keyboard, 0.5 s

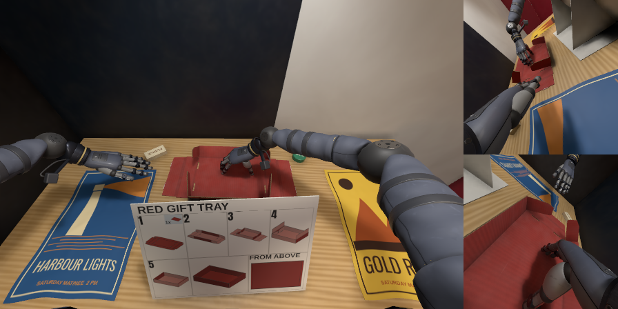R 24 623 448, -1 100 1, -100 -1 7, 96, tips 16 -12 123, 22 106 124, 4 107 125, -13 107 122, -28 104 102. L -398 564 374, 5 100 2, -97 5 -22, 27, tips 55 -104 75, 26 -140 102, 4 -153 102, -18 -145 97, -39 -120 89. Base. Head 0 49. Camera 1439, 0 75 66, 100 0 0

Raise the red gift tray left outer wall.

R> a1 r31 w7 e6 l1 middle 0 1 1 L> d5 f20 w1 i1 l3
